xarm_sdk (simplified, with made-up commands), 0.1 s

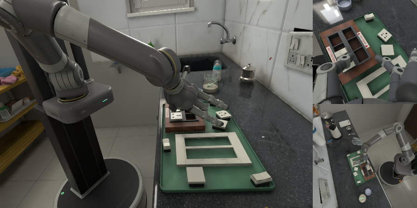R 601 160 89, 2 62 -79, 100 -1 2, 60, tips 0 -43 176, 30 124 157, 0 40 178, -30 121 161. Base. Camera 864 -397 444, -54 70 -46, 82 57 -9
arm.set_servo_cartesian([600.6, 159.8, 88.7, 178.2, -38.2, 90.8])
arm.set_gripper_position(332)
arm.move_thumb(0.0, -42.7, 175.7)
arm.move_index(30.3, 124.4, 157.3)
arm.move_middle(0.0, 40.1, 178.1)
arm.move_ring(-30.3, 120.6, 160.7)
base.move(0.0, 0.0, 0.0)

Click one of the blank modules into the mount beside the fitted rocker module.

arm.set_servo_cartesian([621.8, 168.3, 88.2, 177.4, -35.4, 92.3])
arm.set_gripper_position(335)
arm.move_thumb(0.0, -42.9, 175.6)
arm.move_index(30.3, 124.8, 157.4)
arm.move_middle(0.0, 40.4, 177.6)
arm.move_ring(-30.3, 124.3, 156.8)
